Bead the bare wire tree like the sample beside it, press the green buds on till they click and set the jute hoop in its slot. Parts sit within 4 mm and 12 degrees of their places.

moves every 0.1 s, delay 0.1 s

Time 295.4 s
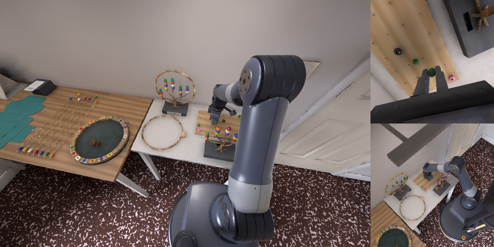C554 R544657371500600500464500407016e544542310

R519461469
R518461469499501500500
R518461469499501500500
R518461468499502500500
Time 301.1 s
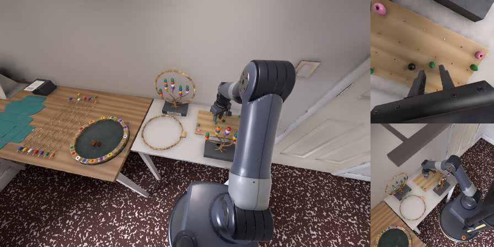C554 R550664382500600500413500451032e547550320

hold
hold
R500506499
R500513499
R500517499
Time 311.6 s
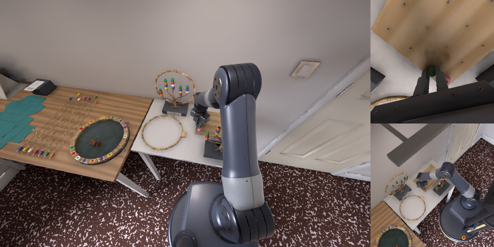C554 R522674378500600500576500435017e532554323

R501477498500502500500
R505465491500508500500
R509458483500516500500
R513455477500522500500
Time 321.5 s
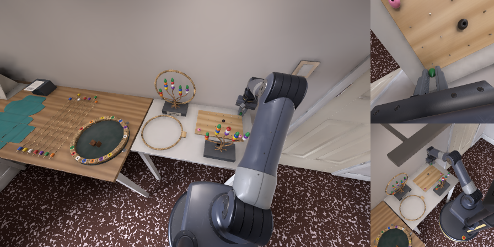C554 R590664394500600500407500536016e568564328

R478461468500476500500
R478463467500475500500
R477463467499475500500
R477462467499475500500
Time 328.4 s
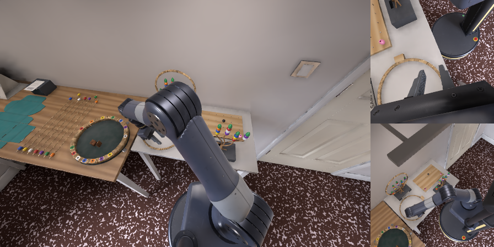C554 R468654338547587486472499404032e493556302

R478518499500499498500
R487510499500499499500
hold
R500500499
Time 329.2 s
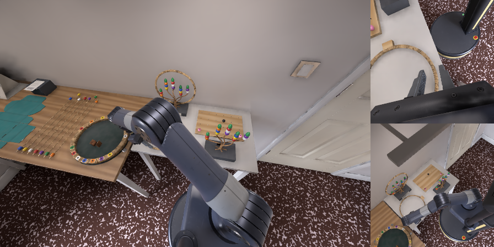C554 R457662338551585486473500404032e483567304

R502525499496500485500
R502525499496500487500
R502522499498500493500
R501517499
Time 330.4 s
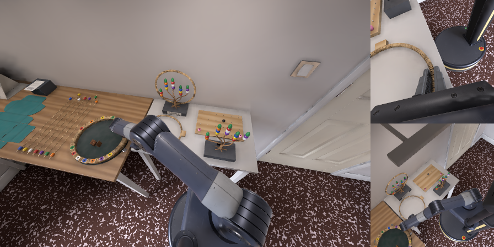C554 R457676338568570481473500404011e474589308

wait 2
R502492499
R504481499501501501500
R511472501506504504500
R521470503513508508500
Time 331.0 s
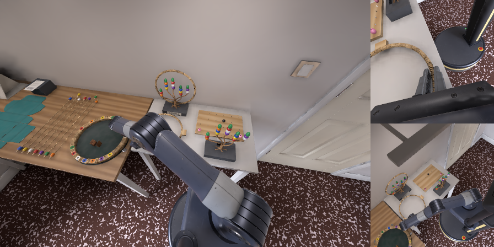C554 R458671338567572481472501404011e475585307

R528473504518511512500
R531478504521513514500
R531480505523514514500
R530480506524514514500
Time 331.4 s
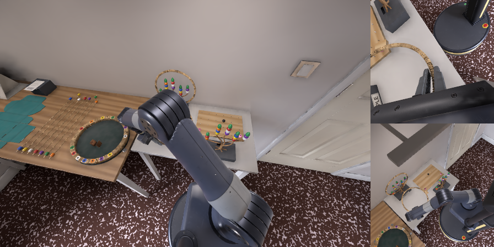C554 R471661340550586494454520414011e489560303

R529480506523513515500
R529480506523513515500
R530479507522514515500
R531478507522514516500
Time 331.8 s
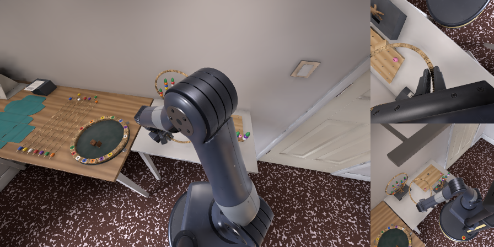C554 R483652343530594518431534436011e507541293

R531477506522514516500
R532476505521515516500
R532477504519516517500
R532478503518517517500
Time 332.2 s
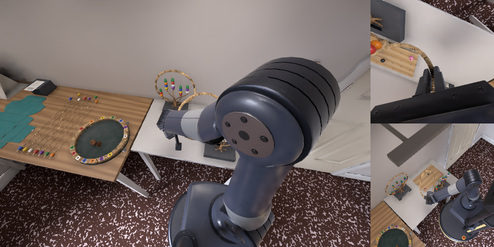C554 R497643346513590542411529464011e525530279

R532478502517519517500
R531479501516520518500
R529480500514520518500
R526482499512519517500
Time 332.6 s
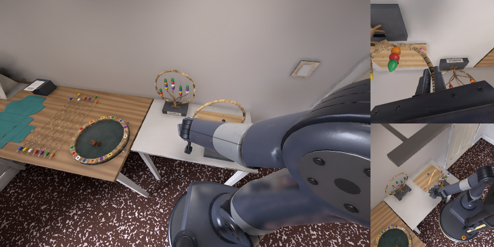C554 R510634347504579562400508497011e538525266

R520486499509516514500
R515490499507512510500
R508494500504506506500
R503498500501502502500
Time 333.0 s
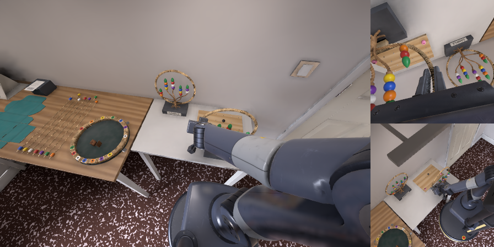C554 R518628346503571570402487517011e545525256

hold
hold
R503502501
R505504502
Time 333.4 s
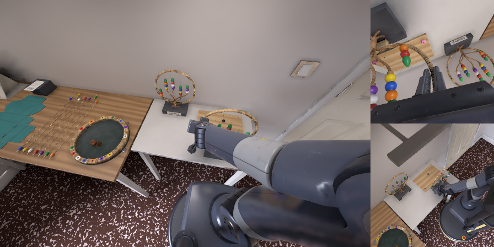C554 R518628346503571571403487518011e545525256

R504506502
R502506501
R501506500
R501506499
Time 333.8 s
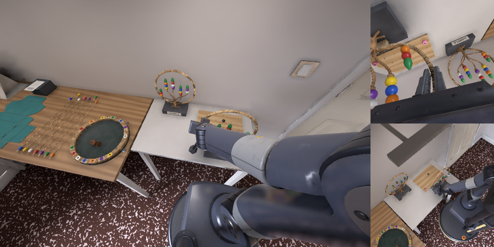C554 R520631347503571571402487518011e544525258

hold
hold
hold
R501503500
R501506500
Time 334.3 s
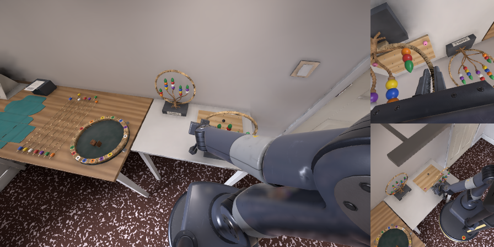C554 R520632347503571571402487518011e543525260

R501507500
R500506499
hold
hold
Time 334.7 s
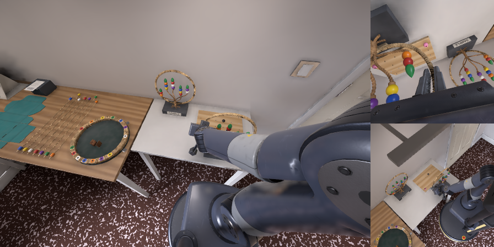C554 R520635347503571571402487518011e541525263

R501500500
hold
R501500500500501500510
hold
hold
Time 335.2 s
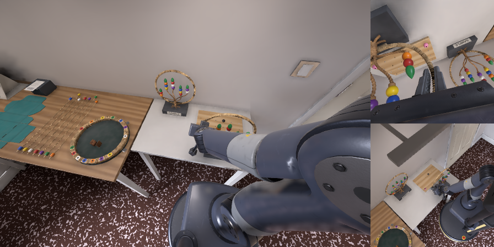C554 R520635347503571571403487518016e541525263

hold
R500499499
R500494494
R500489489
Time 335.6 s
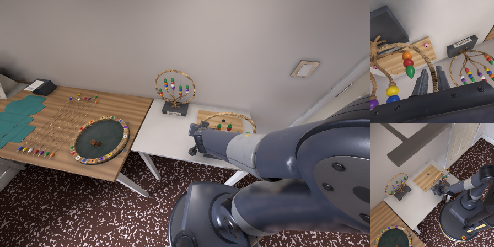C554 R520635347504571571403487518021e541525263

R497485486
R492484486
R484485488
R477487490500500500511
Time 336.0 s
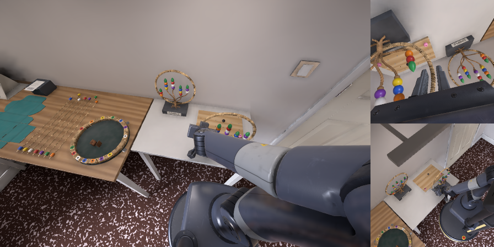C554 R518629341504571571403487518021e547525254

R473487492
R472487492
R477489493
R483492495
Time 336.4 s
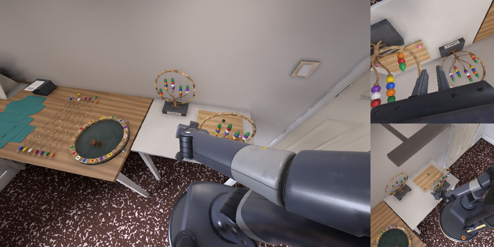C554 R507623337504571571403487519021e549525253

R492495498
R498498499
hold
hold
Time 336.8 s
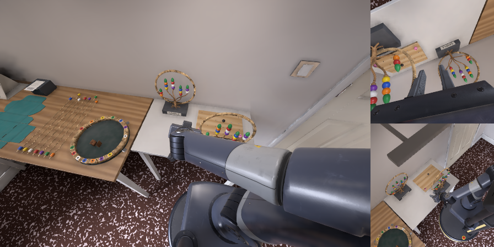C554 R502621336504571571403487519032e549525254

hold
hold
R505498501498505502510
R510495502496511505500
R516492504494517508500
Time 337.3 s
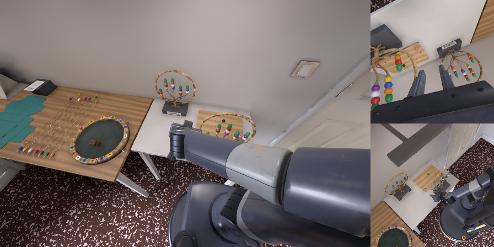C554 R503620336506572569404485524037e549525254

R520490504492522509500
R522488504491524510500
R524486505491525510500
R527485505492525509500
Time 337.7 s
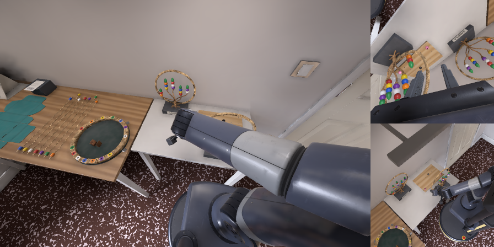C554 R512616338515582556420477556042e550525251

R530483505492525509500
R534481506492525509500
R536480507492524509500
R538480506493524510500
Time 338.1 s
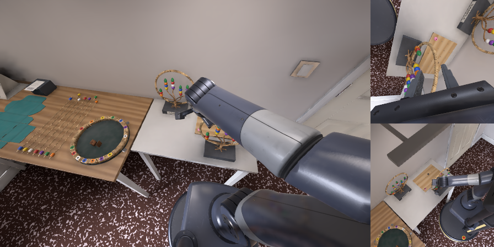C554 R525608340521590537451477584042e549525249

R540481505494524510500
R538486504493523510500
R534492502491523512500
R528497499489522512500
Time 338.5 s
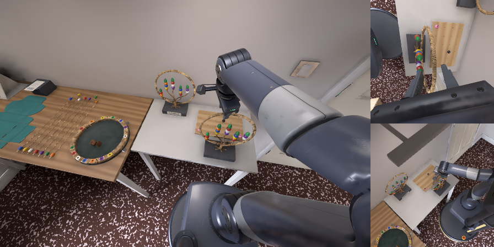C554 R541601342515597520487482598042e546525249

R522499497488520512500
R516500498490516510500
R510500498493511506500
R505500498496505503500
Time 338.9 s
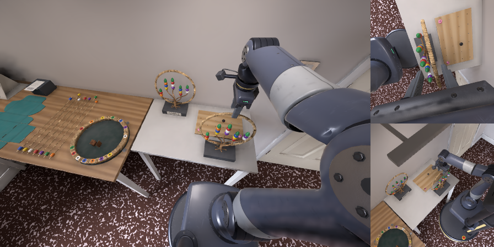C554 R550601341501600502516498599042e544525258

hold
hold
hold
R501507500
R501515500
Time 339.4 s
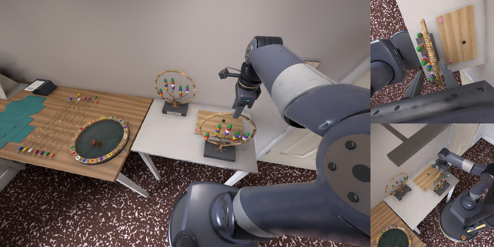C554 R550601341500600500519500598042e544525260

R501517500
R500516499
R500509499
hold
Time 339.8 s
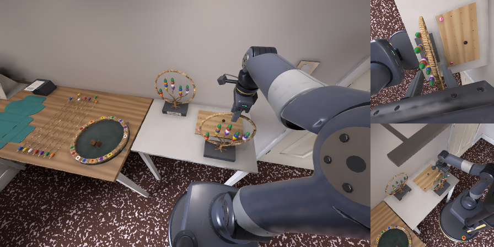C554 R550607341500600500518500598042e544525262

hold
R501500500500500500471
hold
hold
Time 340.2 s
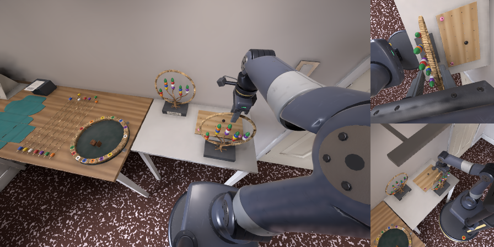C554 R550608341500600500518500598032e544525262

hold
hold
hold
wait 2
R500499499500500500529
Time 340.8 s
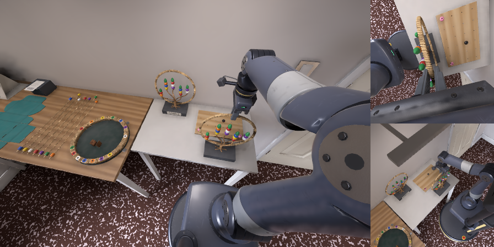C554 R550608341500600500518500598013e544525262

hold
hold
hold
hold
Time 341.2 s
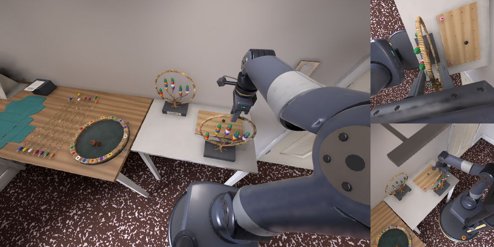C554 R550608341500600500518500598037e544525262

hold
R501496500
R501489500
R500482500
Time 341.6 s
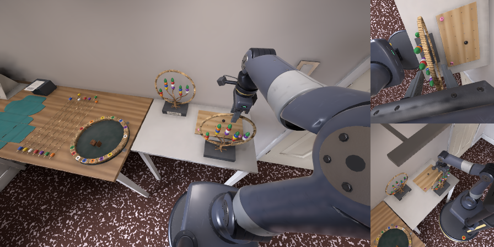C554 R550607341500600500518500598042e544525262

R500478500
R500474500
R501471499
R501472499
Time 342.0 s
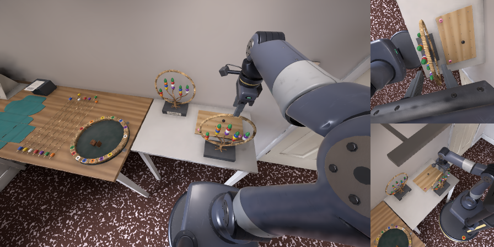C554 R550596341500600500518500598042e544525259

R501478500
R500486500
hold
hold
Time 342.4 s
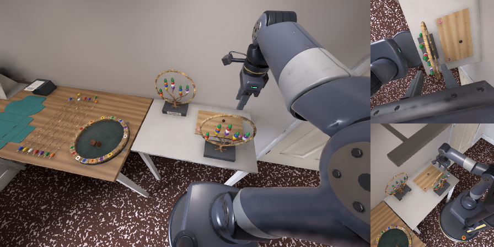C554 R550588341500600500518500598042e544525258

R501500500
hold
hold
hold
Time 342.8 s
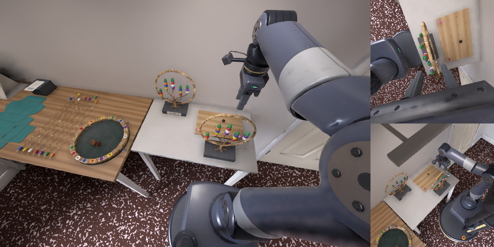C554 R550588341500600500518500598042e544525258

hold
hold
hold
hold
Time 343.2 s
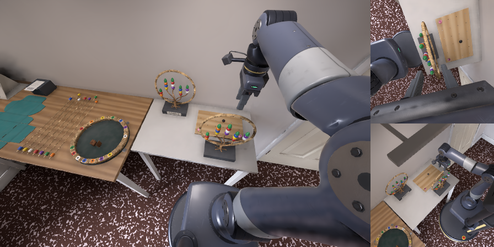C554 R550588341500600500519500598042e544525258

hold
hold
hold
hold
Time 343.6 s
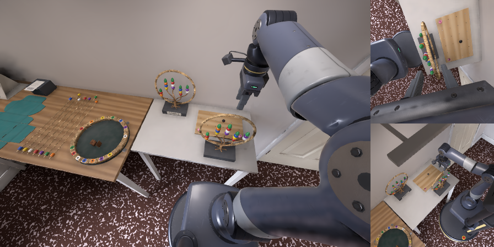C554 R550588341500600500518500598042e544525258

hold
hold
hold
hold
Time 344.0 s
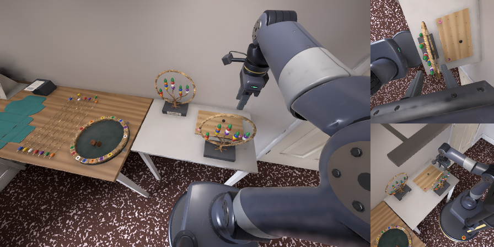C554 R550588341500600500519500598042e544525258

done
